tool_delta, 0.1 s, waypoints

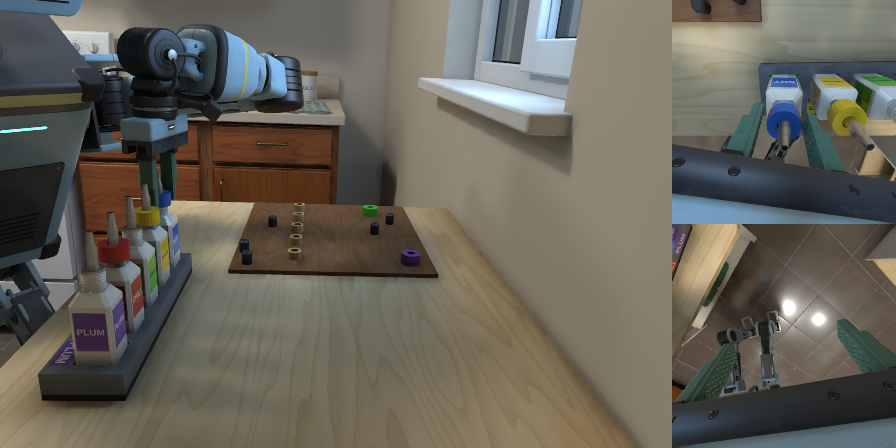R -540 112 454, 0 100 0, -60 0 -80, 110. L -261 229 778, -1 100 0, -19 0 -98, 44. Base. Camera 1153, 1 32 95, 100 -4 0

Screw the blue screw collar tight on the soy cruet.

R501500500 L500500500501500416500 B500500500
